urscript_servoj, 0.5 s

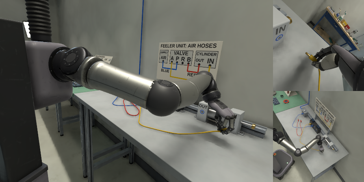R joints 145 104 42 87 42 104 -72, 302 -619 54, 6 -4 -100, -58 -81 0, 7, tips 13 30 104, 19 50 105, 5 49 105, -8 36 47. Torso joints 754. Base. Camera -286 -524 319, 88 40 -26, 43 -90 5
servoj([2.5250, 1.8211, 0.7245, 1.5225, 0.7287, 1.8220, -1.2482])
rq_move(232)
set_thumb([0.013, 0.030, 0.104])
set_index([0.019, 0.050, 0.105])
set_middle([0.005, 0.049, 0.105])
set_ring([-0.008, 0.036, 0.047])
set_torso([0.754])
set_base([0.000, 0.000, 0.0000])

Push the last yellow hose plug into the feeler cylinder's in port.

servoj([2.5055, 1.5486, 0.4929, 1.3132, 0.9829, 1.5646, -1.2100])
rq_move(255)
set_thumb([0.015, 0.047, 0.098])
set_index([0.018, 0.041, 0.102])
set_middle([0.005, 0.040, 0.101])
